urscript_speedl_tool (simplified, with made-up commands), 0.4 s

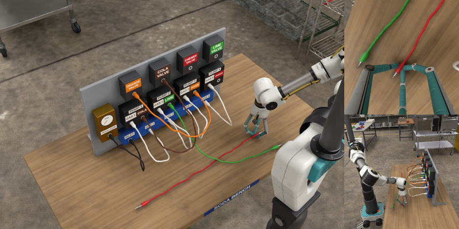R 370 1480 1265, 0 100 0, -58 0 81, 8, tips 0 -15 199, 5 7 197, -4 7 196. Base. Camera 1492, -1 73 69, 100 1 0

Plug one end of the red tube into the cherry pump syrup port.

speedl(in_tool([0.005, 0.038, -0.103, 0.00, -0.03, -0.09]), a=5)
rq_move(230)
set_thumb([0.000, 0.001, 0.003])
set_index([0.012, -0.010, 0.005])
set_middle([-0.013, -0.005, 0.008])
set_base([0.000, 0.000, 0.000])
